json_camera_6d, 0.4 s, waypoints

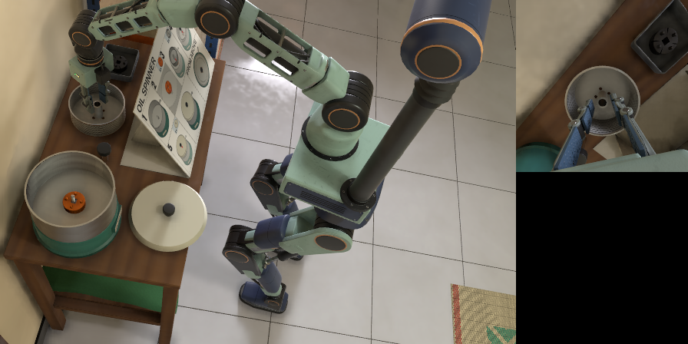R -444 -195 1553, -17 49 86, 62 -62 48, 38. Base. Camera 1375, 17 -49 -86
{"arm": {"position": [-0.444, -0.195, 1.553], "rotation": [-0.769, -0.608, 0.199, 0.618, -0.625, 0.477], "gripper": 0.038}, "base": [0.000, 0.000, 0.000]}

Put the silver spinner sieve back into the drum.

{"arm": {"position": [-0.447, -0.184, 1.572], "rotation": [-0.768, -0.609, 0.197, 0.618, -0.625, 0.478], "gripper": 0.038}, "base": [0.000, 0.000, 0.000]}
